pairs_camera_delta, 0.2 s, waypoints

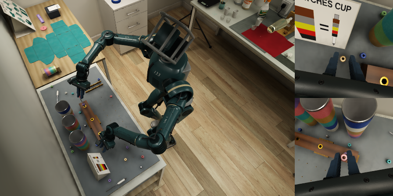R -450 -12 1321, -23 84 49, -89 -38 24, 16. L -284 323 1255, -41 70 59, -55 -70 45, 27. Base. Camera 1287, -1 -54 -84

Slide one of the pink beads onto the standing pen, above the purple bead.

R: position x=-4 y=+8 z=-2 rotation rx=+0.0 ry=-0.1 rz=+0.0 grip=-16 | L: position x=-1 y=+4 z=+7
